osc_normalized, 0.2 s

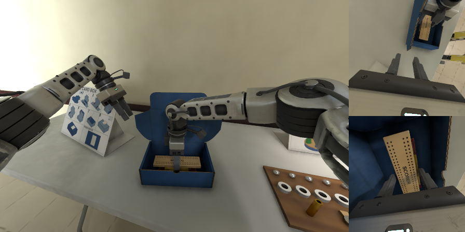R 507 -13 51, 0 0 -100, -100 5 0, 63. L 602 188 199, -5 -46 -89, -100 6 2, 34. Base. Camera 132 -1 412, 91 -1 -42, -1 -100 0

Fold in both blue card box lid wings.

[-0.001, -0.001, 0.097, 0.000, 0.000, 0.000, -0.14, 0.000, 0.000, 0.000, 0.000, 0.000, 0.000, 0.39, 0.000, 0.000, 0.000]
